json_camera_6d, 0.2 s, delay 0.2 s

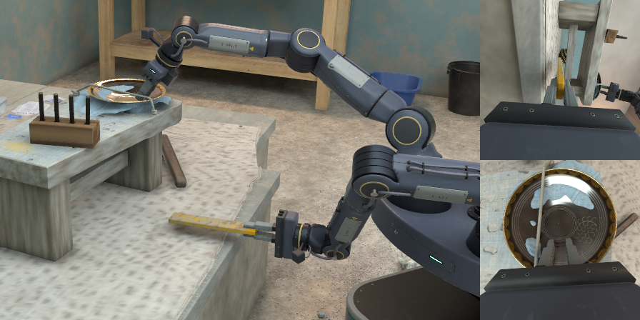R -263 -177 1959, -55 67 50, 37 -33 87, 22. L 22 173 1801, -96 -11 24, 2 -93 -37, 12. Camera 878, 4 -92 -38
{"right": {"position": [-0.263, -0.177, 1.959], "rotation": [-0.748, -0.660, 0.066, 0.372, -0.334, 0.866], "gripper": 0.022}, "left": {"position": [0.022, 0.173, 1.801], "rotation": [-0.263, 0.354, -0.898, 0.018, -0.928, -0.371], "gripper": 0.012}}

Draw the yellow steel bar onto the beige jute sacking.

{"right": {"position": [-0.262, -0.173, 1.961], "rotation": [-0.751, -0.656, 0.076, 0.375, -0.330, 0.866], "gripper": 0.022}, "left": {"position": [0.020, 0.189, 1.807], "rotation": [-0.262, 0.355, -0.898, 0.045, -0.925, -0.378], "gripper": 0.000}}
